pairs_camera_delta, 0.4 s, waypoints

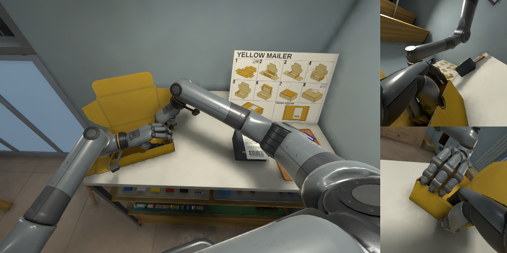R -99 20 728, -1 63 77, -94 26 -23, 5, tips 16 35 123, 24 57 125, 6 56 124, -13 57 121. L -99 59 646, 67 26 69, -66 63 41, 37, tips 17 -23 123, 26 -76 125, 6 -77 126, -15 -74 121. Base. Head -17 50. Camera 592, 0 -64 -76

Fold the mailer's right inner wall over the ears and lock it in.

R: position x=+1 y=+4 z=+6 rotation rx=-0.6 ry=+0.2 rz=-0.2 grip=-5 thumb thumb_x=+3 thumb_y=+16 thumb_z=-5 index index_x=-1 index_y=-8 index_z=-3 middle middle_x=+0 middle_y=-6 middle_z=-2 ring ring_x=+0 ring_y=-1 ring_z=+0 | L: position x=-4 y=+15 z=+17 rotation rx=-2.6 ry=-2.2 rz=+1.7 grip=-18 thumb thumb_x=+0 thumb_y=+0 thumb_z=+0 index index_x=-2 index_y=+24 index_z=-6 middle middle_x=+0 middle_y=+26 middle_z=-8 ring ring_x=+1 ring_y=+15 ring_z=-4 | base forward=+0 left=+0 turn_left=+0.0 | head pan=+0.1 tilt=+0.0
